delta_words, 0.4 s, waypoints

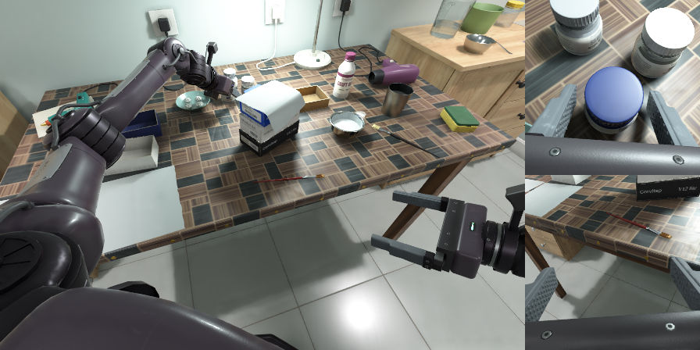R 224 370 222, -76 36 54, 60 7 79, 110. L -119 446 762, 31 71 63, 90 0 -44, 68. Camera 474, 0 76 66, 100 0 0

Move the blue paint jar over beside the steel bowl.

R right 0 tipaway 0 close 40 L right 1 down 3 away 3 tipaway 0 close 40
